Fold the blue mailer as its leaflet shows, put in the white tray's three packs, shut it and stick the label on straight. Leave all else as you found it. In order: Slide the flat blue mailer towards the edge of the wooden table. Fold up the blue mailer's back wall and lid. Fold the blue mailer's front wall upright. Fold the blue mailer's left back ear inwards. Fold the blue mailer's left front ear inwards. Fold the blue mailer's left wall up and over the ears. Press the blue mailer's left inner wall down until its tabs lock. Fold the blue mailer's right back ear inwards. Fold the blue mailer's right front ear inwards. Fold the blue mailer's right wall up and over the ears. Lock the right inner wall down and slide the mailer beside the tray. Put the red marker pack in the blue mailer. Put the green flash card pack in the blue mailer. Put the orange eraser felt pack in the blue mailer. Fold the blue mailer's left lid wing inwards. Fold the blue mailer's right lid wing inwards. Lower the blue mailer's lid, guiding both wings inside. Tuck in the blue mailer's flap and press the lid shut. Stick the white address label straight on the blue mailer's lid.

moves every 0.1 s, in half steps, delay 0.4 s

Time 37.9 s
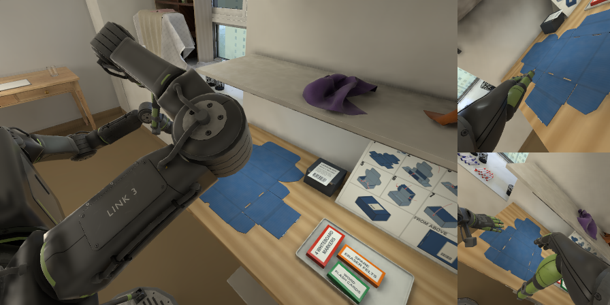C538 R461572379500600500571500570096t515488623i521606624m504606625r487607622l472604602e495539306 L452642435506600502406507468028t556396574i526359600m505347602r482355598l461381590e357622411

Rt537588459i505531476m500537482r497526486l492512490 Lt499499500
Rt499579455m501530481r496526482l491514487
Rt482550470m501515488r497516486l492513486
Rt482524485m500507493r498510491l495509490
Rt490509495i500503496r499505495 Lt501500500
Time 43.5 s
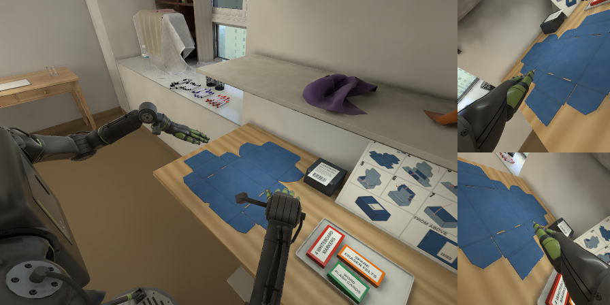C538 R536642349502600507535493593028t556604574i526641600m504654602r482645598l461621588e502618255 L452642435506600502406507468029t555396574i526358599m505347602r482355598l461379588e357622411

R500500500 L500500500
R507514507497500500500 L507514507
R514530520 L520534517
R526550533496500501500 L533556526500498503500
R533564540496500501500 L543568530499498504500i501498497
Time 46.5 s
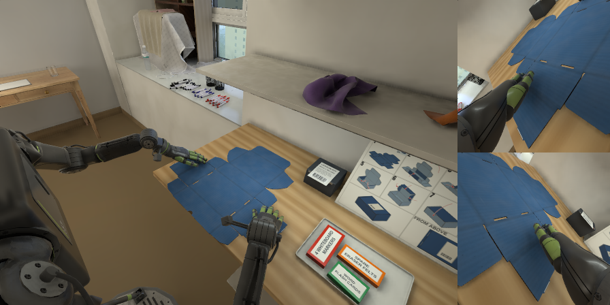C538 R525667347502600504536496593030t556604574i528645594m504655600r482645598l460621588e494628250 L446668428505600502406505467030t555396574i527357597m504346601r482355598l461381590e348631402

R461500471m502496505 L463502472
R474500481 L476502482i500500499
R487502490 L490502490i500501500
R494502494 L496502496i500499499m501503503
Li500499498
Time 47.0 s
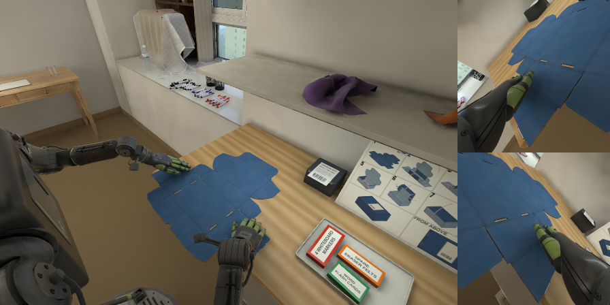C538 R509666335502600504536495593029t556604574i527644597m504654601r482645598l460621588e489626235 L430668416505600502406505467030t555396574i527356597m504346601r482355598l460379588e330629398

Rm501496505
R497498497 L499498499i500499497m501504504
R506480497499496501500 L499478499i500501499
R518466498501488501500 L497460492499502501500i500500501
R547478509507472501500m501499501 L496462458500512497500i500501502m500500501
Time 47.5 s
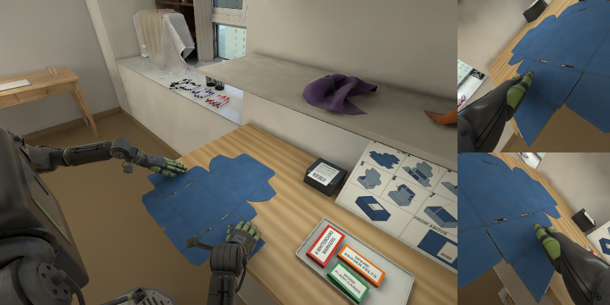C538 R506666333502600504536495593029t556604574i527643597m504654601r482645598l460621588e488625232 L427668414505600502406505466030t555396574i527356597m504346601r482355598l460379588e327628397

R574500519513458501500m500502497 L493476421501524496500m499498498
R588512524518450501500m499503496 L491494397501530493500i500501501m499498497
R588516524520450500500 L490506390500532492500
R581516525518452501500 L490510393500532492500m500499499
R574516524517454500500 L490510398500530492500
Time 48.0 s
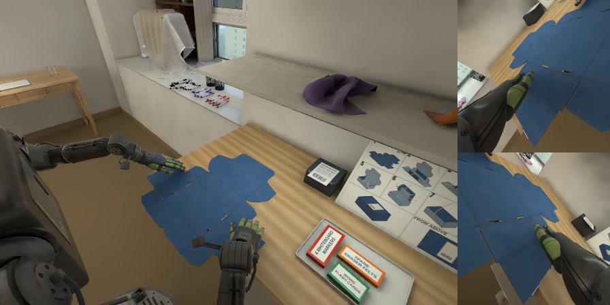C538 R511662334501600506525494597027t556604574i527643597m505650606r482645598l460621588e492621233 L427662410505600501405505470029t555396574i527356596m505349605r482355598l460379588e326626398

R567514523517460500500 L490510398500530492500
R557512519514466500500 L490510398500530492500
R537506511508478497500 L494518414500524494500
R514502503503490497500 L500526439499518496500
L505534466500510497500
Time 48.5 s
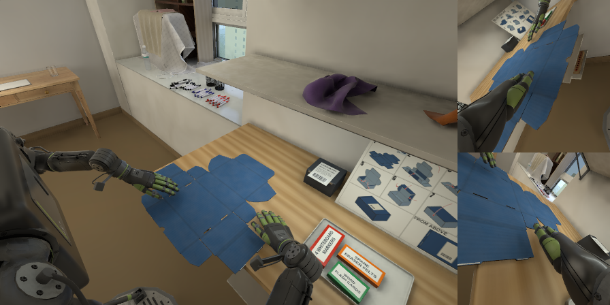C538 R534667341493597521481478596029t556604574i527643597m504653602r482645598l460621588e499622250 L425663381512599500401512499030t555396574i527357597m504347602r482355598l460379588e320627393

R497500497 L508540486
L510542496
L510540501l500501500
R493500513501502501500 L507528501
R484500531
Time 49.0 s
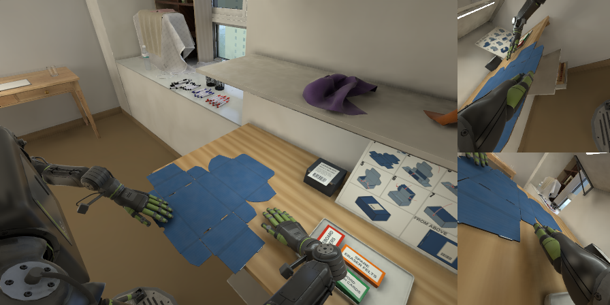C538 R542668344489596527464471589029t556604574i527643597m504653602r482645598l460621588e502620265 L425669362517599497403517518030t555396574i527357597m504347602r482355598l460379588e320632386

R473502551506500503500 Ll499496495
R467504566509500503500
R464506571509500503500
R463506573509500503500
R463504573509500503500
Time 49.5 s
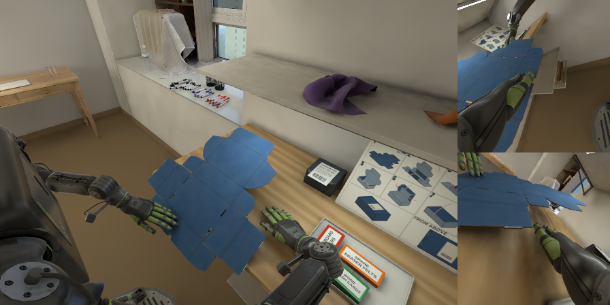C538 R540669348489595527465470589029t556604574i527643597m504653602r482645598l460621588e501621267 L427678361517598497403517519030t555396574i527357597m504347602r482355597l461382591e321635383

R463504573509500503500
R464506571509500503500
R463506570509500503500 Lr499501501
R467504563507500501500
R473502551507500501500
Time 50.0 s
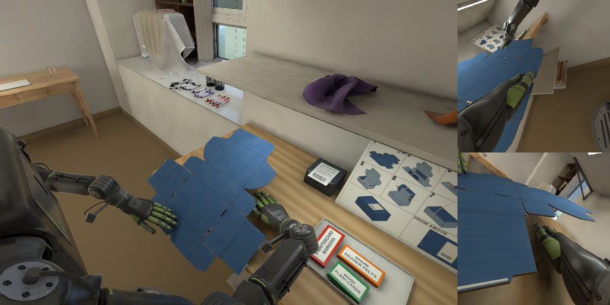C538 R531671367486593535466462586029t556604574i527643597m504653602r482645598l460621588e498625279 L427678361517598497403518519030t555396574i527357597m504347602r483355597l460379588e321635383

R484500531 Ll500498497
hold
hold
hold
hold
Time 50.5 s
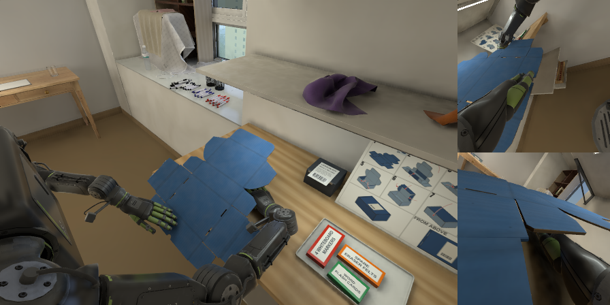C538 R522673385483590541467456583029t556604574i527643597m504653602r482645598l460621588e493625292 L427678361517598497403518519030t555396574i527357597m504347602r483355597l460379588e321635383

Lr499502502
R501498499
hold
Lr498501502
hold
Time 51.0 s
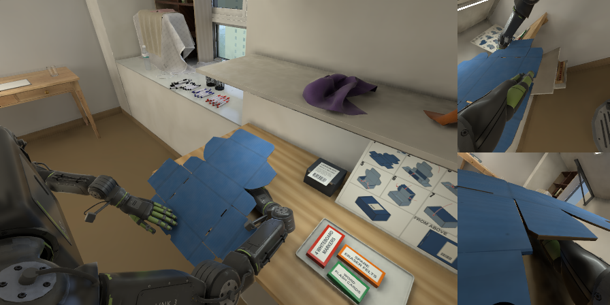C538 R521673387483589542467455583029t556604574i527643597m504653602r482645598l460621588e493625293 L427678361518598497403518519030t555396574i527357597m504347602r483355597l461380588e321635383

hold
Lr499500500
L500494500r499501501
L501476501r499501500
L507458504497498500500
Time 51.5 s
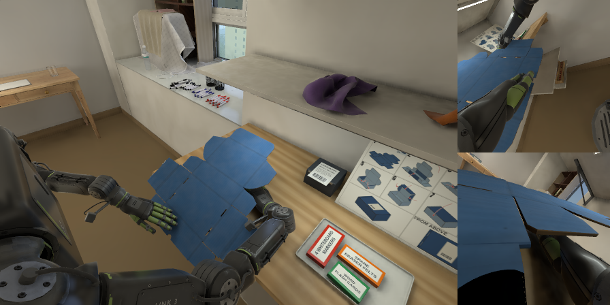C538 R522673387483589542467455583029t556604574i527643597m504653602r482645598l460621588e493625294 L427678361517598497403518519030t555396574i527357597m504347602r482355598l461380588e321635383

L518448504491490497500
L537450514487484493500
L563470533489484492500r501499499
L580492550491486492500
R500498497 L574506550493490493500
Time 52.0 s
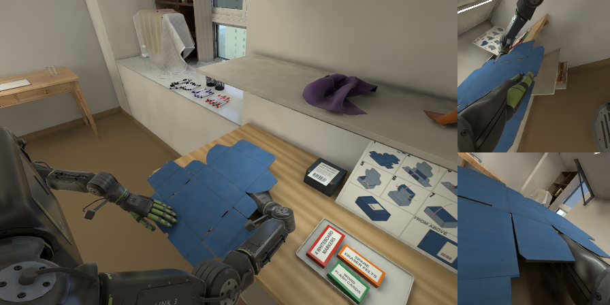C538 R522673387483589542467455583029t556604574i527643597m504653602r482645598l460621588e493625294 L428673362518598497403518518030t555396574i527357597m504347602r482356598l461379588e322634385

L556514537496494496500
L530526521
R500492503501500501500 L511534508
R506482520506498503500 L503540506500498500500l499498497
R506466531510492504500 L500542503
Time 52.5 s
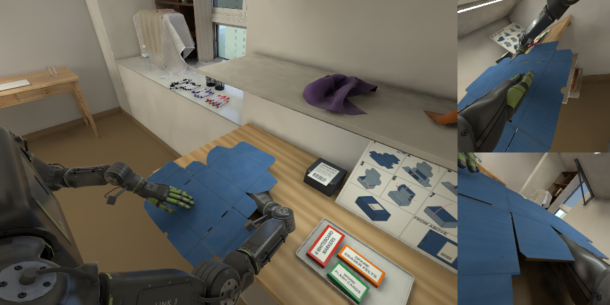C538 R522673387483589542467455583029t556604574i527643597m504653602r482645598l460621588e493625294 L444667371525596490403525503030t555396574i527357597m504347602r482355597l461379588e335640387

R495446523507486501500 L499536501r498502503l498500499
R479434505499480499500 L496526499
R463438481493478496500 Lm499504505r498504505l499504503
R448448464489478495500e516518440 Lm499505506r498505506l498501500
R440470453487482493500 Lm500505507l498501499
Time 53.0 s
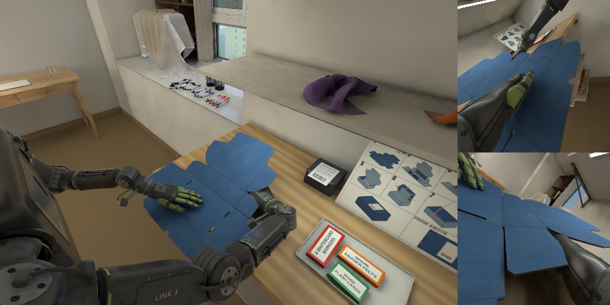C538 R523670390480587545465451580029t556604574i527643597m504653602r482645598l460621588e493620301 L450673375530595491405530502031t555396574i527357597m505343598r483352593l461376584e338641385

R437488447487488493500 Lm500506507r499506507l498501498
R438508446483494489500
R444524446479498485500 Li500502502m500505506r499507508
R451536447476498482500t504498501 Lm500506507l499500499
R460544453478498482500 Lm500507508
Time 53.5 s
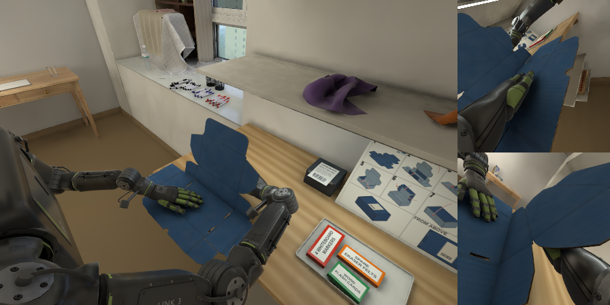C538 R512656385476591535449457575029t555604574i527643597m504653602r482645598l460621588e497622290 L450675375531595491405531502032t555396574i527356596m504344599r482353594l460377585e337642385

R470542465486498489500t505497502 Lr499508509
R477538475 Li500502502m500508508l500498500
R483532483t510494505 Li501502503m500508509r499509509l501499500
R487526490t511493507 Lm500509509r499509510l501501503
Rt512492507i501500500 Lm500509510r499509510
